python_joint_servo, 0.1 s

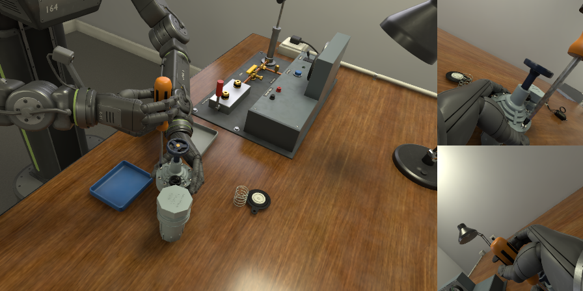R joints 50 71 -62 110 54 2 105, 567 -202 247, 27 96 -10, 96 -27 5, 23, tips 13 21 105, 20 57 105, 5 57 105, -8 34 55, -18 33 50. L joints 50 -3 -70 58 -1 -12 126, 601 -223 70, 8 -95 -31, -100 -8 0, 71, tips 12 2 104, 18 -86 105, 2 -78 106, -11 -77 103, -23 -77 90. Torso joints 637. Camera 840 -581 566, -29 69 -67, 87 49 12
right.servo_j([0.873, 1.237, -1.074, 1.914, 0.943, 0.040, 1.836])
right.gripper.move(0.023)
right.move_thumb(0.013, 0.021, 0.105)
right.move_index(0.020, 0.057, 0.105)
right.move_middle(0.005, 0.057, 0.105)
right.move_ring(-0.008, 0.034, 0.055)
right.move_little(-0.018, 0.033, 0.050)
left.servo_j([0.871, -0.051, -1.227, 1.009, -0.010, -0.212, 2.205])
left.gripper.move(0.071)
left.move_thumb(0.012, 0.002, 0.104)
left.move_index(0.018, -0.086, 0.105)
left.move_middle(0.002, -0.078, 0.106)
left.move_ring(-0.011, -0.077, 0.103)
left.move_little(-0.023, -0.077, 0.090)
torso.move(0.637)

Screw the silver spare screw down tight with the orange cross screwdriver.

right.servo_j([1.395, 1.261, -1.680, 1.819, 0.690, 0.270, 2.191])
right.move_middle(0.006, 0.057, 0.105)
right.move_little(-0.018, 0.033, 0.049)
left.servo_j([0.873, -0.051, -1.231, 1.007, -0.006, -0.212, 2.206])
left.gripper.move(0.056)
left.move_thumb(0.010, -0.019, 0.106)
left.move_index(0.016, -0.078, 0.107)
left.move_middle(0.002, -0.065, 0.104)
left.move_ring(-0.010, -0.076, 0.103)
